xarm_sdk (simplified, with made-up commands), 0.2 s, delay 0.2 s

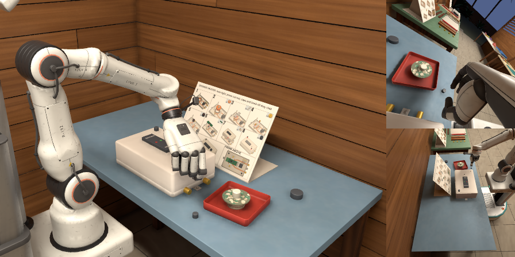R 396 -128 120, 0 3 -100, -22 -98 -3, 15, tips 24 41 155, 24 93 156, 9 61 105, -14 57 93, -30 55 84. Base. Camera -384 -929 787, 64 65 -41, 72 -70 2
arm.set_servo_cartesian([395.9, -128.2, 120.0, -178.6, 0.2, -12.5])
arm.set_gripper_position(94)
arm.move_thumb(24.3, 40.5, 154.6)
arm.move_index(24.3, 92.6, 156.2)
arm.move_middle(8.9, 61.3, 105.4)
arm.move_ring(-14.0, 57.3, 93.5)
arm.move_little(-30.0, 55.4, 84.4)
base.move(0.0, 0.0, 0.0)

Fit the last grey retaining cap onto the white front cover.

arm.set_servo_cartesian([369.7, -180.8, 46.1, -183.5, 0.3, -19.8])
arm.move_thumb(23.5, 40.4, 154.5)
arm.move_index(24.0, 92.0, 156.0)
arm.move_middle(8.8, 61.5, 105.8)
arm.move_ring(-14.2, 57.5, 93.4)
arm.move_little(-29.9, 55.4, 84.2)
